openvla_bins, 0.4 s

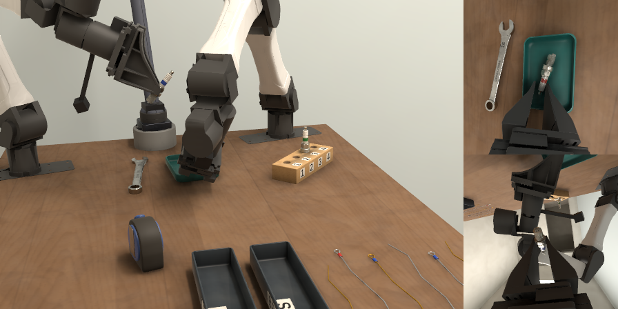R -141 -120 1108, 91 38 15, -4 -29 96, 18. L -84 22 1229, -34 70 63, 94 26 22, 20. Camera 1234, -3 -95 -32

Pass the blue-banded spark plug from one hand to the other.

128 128 128 128 128 128 28 131 118 126 130 130 128 69
